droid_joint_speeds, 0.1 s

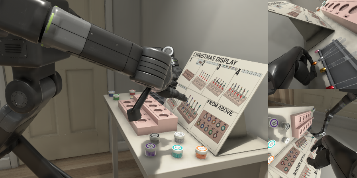R joints 97 59 -119 86 -6 46 8, 533 -217 178, 71 50 -50, -58 82 0, 12, tips 15 28 124, 15 66 126, 6 44 74, -10 41 65, -22 39 59. L joints 49 44 -43 63 91 -62 -65, 570 319 37, 11 -2 -99, -48 88 -7, 0, tips 18 -35 106, 19 -56 108, 7 -45 63, -10 -42 56, -22 -42 51. Torso joints 305. Base. Camera 488 -840 367, -13 96 -26, 99 13 0

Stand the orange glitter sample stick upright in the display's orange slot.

[0.00, -0.01, 0.00, -0.01, 0.00, 0.00, 0.00, 0.88, 0.000, 0.000, 0.000, 0.000, 0.000, 0.000, 0.000, 0.000, 0.000, 0.000, 0.000, 0.000, 0.000, 0.000, 0.000, -0.33, 0.46, 0.04, 1.28, -0.57, 0.64, 0.67, 0.99, 0.000, 0.000, 0.000, 0.000, 0.000, 0.000, 0.000, 0.000, 0.000, 0.000, 0.000, 0.000, 0.000, 0.000, 0.000, 0.000, 0.000, 0.000, 0.00]
